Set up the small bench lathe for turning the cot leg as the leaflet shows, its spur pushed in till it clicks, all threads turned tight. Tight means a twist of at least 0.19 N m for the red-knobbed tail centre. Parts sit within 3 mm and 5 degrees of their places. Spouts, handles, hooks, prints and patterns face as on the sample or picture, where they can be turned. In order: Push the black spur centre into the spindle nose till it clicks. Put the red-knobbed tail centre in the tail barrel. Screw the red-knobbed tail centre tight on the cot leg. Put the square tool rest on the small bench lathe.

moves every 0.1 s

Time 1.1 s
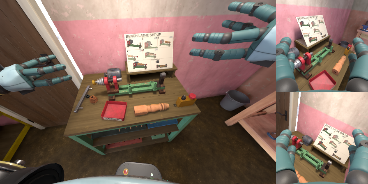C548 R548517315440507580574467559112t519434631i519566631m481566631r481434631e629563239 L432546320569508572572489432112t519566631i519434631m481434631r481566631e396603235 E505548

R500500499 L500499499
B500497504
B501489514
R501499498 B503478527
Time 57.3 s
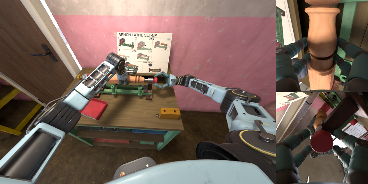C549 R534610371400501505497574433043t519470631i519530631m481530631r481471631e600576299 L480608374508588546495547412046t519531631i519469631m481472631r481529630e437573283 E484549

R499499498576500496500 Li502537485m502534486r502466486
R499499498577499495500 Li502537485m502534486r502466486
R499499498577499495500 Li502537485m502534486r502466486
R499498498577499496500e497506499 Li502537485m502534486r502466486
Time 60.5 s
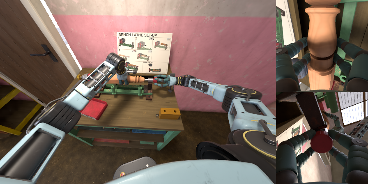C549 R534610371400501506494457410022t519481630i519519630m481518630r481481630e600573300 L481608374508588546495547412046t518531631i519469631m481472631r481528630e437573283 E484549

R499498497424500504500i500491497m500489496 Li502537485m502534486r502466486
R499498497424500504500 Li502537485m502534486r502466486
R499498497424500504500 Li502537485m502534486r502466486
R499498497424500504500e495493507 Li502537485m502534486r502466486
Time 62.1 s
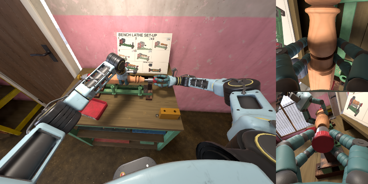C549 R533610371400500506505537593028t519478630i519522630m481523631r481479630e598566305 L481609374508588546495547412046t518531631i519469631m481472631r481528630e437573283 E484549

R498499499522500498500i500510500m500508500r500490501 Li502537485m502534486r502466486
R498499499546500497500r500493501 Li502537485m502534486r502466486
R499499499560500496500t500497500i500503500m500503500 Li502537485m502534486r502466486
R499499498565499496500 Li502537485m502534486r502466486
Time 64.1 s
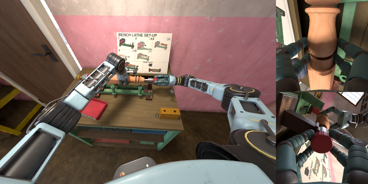C549 R533610371400501505497414450025t519479631i519520631m481521631r481478631e599572302 L480609374508588546495547412046t518531631i519469631m481472631r481528630e437573283 E484549

Rt500512496i500480492m500480493r500521493 Li501537485m501534486r501466486
Rt500506498i500489496m500489496r500513496
R499498498491501500500t500506498i500489496m500489496r500513495
R499498498475501501500t500505499i500490497m500490497r500512496
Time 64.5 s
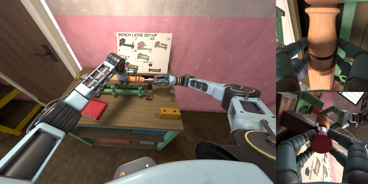C549 R533610371400501506497412453020t519481630i519517630m481519630r481480631e599572301 L481609374508588546495547412046t518531631i519469631m481472631r481528630e437573283 E484549

R499498498458501502500m500490497e498495504
R499498498448500503500i500491497m500491497
R499498498443500503500r500512496
R499499498442500503500
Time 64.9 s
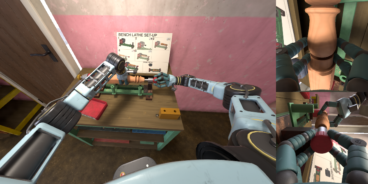C549 R533610371400501505499400505020t519481630i519518630m481519630r481480631e599570302 L481608374508588546495547412046t518531631i519469631m481472631r481528630e437573283 E484549

R499499498442501503500
R499499498442501503500
R499499498451501503500t499504499i500492497m500491497r500510497
R499499498467500502500
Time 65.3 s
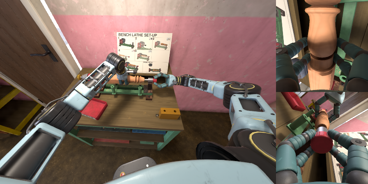C549 R533610371400501506503419559020t519481630i519518630m481520630r481480631e599569303 L481608374508588546495547412046t518531631i519469631m481472631r481528630e437573283 E484549

Rt500502499i500494498m500494498r500508498
Rt500503499i500493498m500492498
Rt500504499m500491497r500509497
Rt500506498i500490497m500488496r500512496
hold
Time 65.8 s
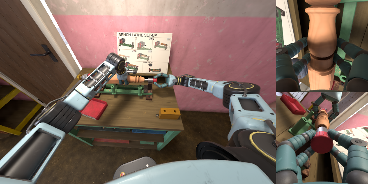C549 R533610372400500505503425566020t519481630i519518630m481520630r481480631e599569303 L481608374508588546495547412046t518531631i519469631m481472631r481528630e437573283 E484549

R499499498493500500500
R499499498482501501500
R499499498470501501500
R499499498463501502500e497495504
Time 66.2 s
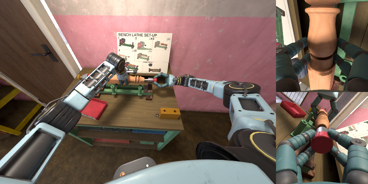C549 R533610372400500506504439579020t519481630i519518630m481520630r481481631e599569303 L481608374508588546495547412046t518531631i519469631m481471631r481528630e437573283 E484549

R499499498466500501500
R499499498477500501500
hold
Rr500510496
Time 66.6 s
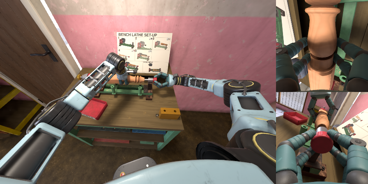C549 R533609372400500506505459591020t519481630i519517630m481520630r481481630e598567304 L481608374508588546495547412046t518531631i519469631m481472631r481528630e437573283 E484549

Rt500505499i500491497
hold
Rm500489496r500509497
R499499497494500500500t500504499i500492498
R499499497485500500500i500493498m500490497r500508497
R499499497482500501500t500503499
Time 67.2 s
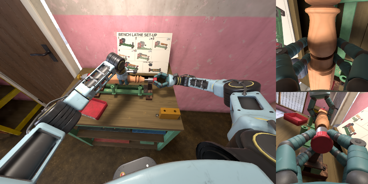C549 R533609372400500506505463593019t519481630i519517630m481520630r481481630e598567304 L481608374508588546495547412046t518531631i519469631m481472631r481528630e437573283 E484549

R499499497485500500500i500495498m500491497r500506498
hold
Ri500497499m500492498r500504499
hold
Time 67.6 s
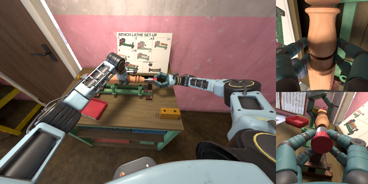C549 R533609371400501506505472596019t519481630i519516630m481521630r481482630e598567304 L481608374508588546495547412046t518531631i519469631m481472631r481528630e437573283 E484549

Ri500496499m500491497r500505498
hold
Rt500502500i500498500m500495499r500502500 L496499498t500488498i500520495m500518495r500482495
Rt500499500i500500499m500501500r500500501 L497499498t500499500i500499500m500499500r500499500
Rt500498500i500502500m500502500r500498500 Lt500502500i500498500m500498500r500502500
Rt500496500i500504500m500504500r500495500 Lt500504500i500496500m500496500r500504500
Rt500491500i500512500m500509500r500487500 Lt500507500i500493500m500491500r500509500
Rt500491501i500516501m500509500r500484501 Lt500507500m500491500r500510500
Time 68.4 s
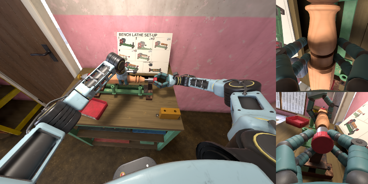C549 R533609371400501506505472596025t519476630i519518629m481525631r481482630e599567304 L480608374507588546495547412056t518536631i519464631m481467631r481533631e437573283 E484549

Ri500518502m500505500r500481501 Lt500503500i500496500m500494500r500506500
Rr500490500
Ri500502500r500499500
Rt500499500i500498500
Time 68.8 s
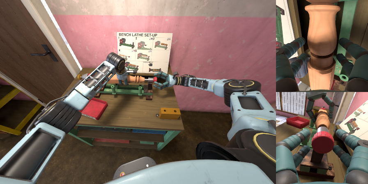C549 R533610371400501506505475597047t519470631i519533631m481530631r481467631e599567304 L480608374507588546495547412062t518540631i519461631m481461631r481539631e438573283 E484549

R500498498i500497500
Rr500502500 L500499498
R501498497 L501498498
R502499497 L502497497
